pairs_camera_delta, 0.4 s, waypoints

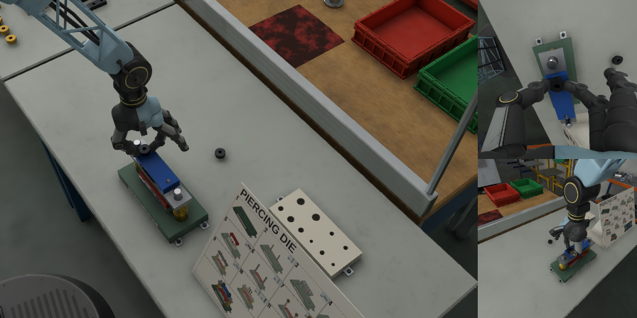R -238 -30 1389, 0 60 80, 93 -28 22, 22, tips 0 -25 175, 30 94 177, 0 21 176, -30 95 176. Base. Camera 2118, 0 -59 -80

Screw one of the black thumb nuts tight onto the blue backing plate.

position x=+0 y=-1 z=+0 rotation rx=+0.0 ry=-0.8 rz=-1.2 grip=-12 thumb thumb_x=+0 thumb_y=+0 thumb_z=+0 index index_x=+0 index_y=+1 index_z=+0 middle middle_x=+0 middle_y=+0 middle_z=+0 ring ring_x=+0 ring_y=+0 ring_z=+0 | base forward=+0 left=+0 turn_left=+0.0
